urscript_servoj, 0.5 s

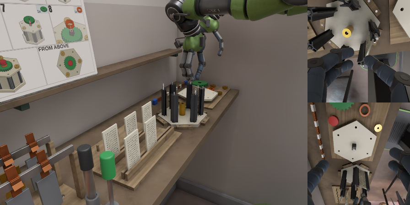R joints 0 -1 99 22 -63 164, 514 -158 202, -6 21 -98, -96 -28 0, 100, tips 0 -59 145, 12 58 147, -12 57 146. L joints -13 6 84 35 -96 93, 457 84 153, -8 12 -99, -25 -96 -9, 17, tips 0 18 146, 12 -16 146, -12 -16 146. Torso joints 842. Base. Camera 134 777 351, 55 -75 -36, -81 -58 -3
servoj([0.0051, -0.0133, 1.7303, 0.3891, -1.0972, 2.8686]) # right
rq_move(54) # right
set_thumb([0.000, -0.059, 0.145]) # right
set_index([0.012, 0.058, 0.147]) # right
set_middle([-0.012, 0.057, 0.146]) # right
servoj([-0.2252, 0.1117, 1.4692, 0.6076, -1.6794, 1.6196]) # left
rq_move(221) # left
set_thumb([0.000, 0.018, 0.146]) # left
set_index([0.012, -0.016, 0.146]) # left
set_middle([-0.012, -0.016, 0.146]) # left
set_torso([0.842])
set_base([0.000, 0.000, 0.0000])

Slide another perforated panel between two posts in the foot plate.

rq_move(53) # right
set_thumb([0.000, -0.058, 0.145]) # right
set_index([0.012, 0.058, 0.146]) # right
set_middle([-0.012, 0.058, 0.146]) # right
servoj([0.1272, 0.0328, 1.5974, 0.5372, -1.3226, 2.3045]) # left
set_index([0.012, -0.017, 0.147]) # left
set_base([0.000, 0.000, -0.0001])
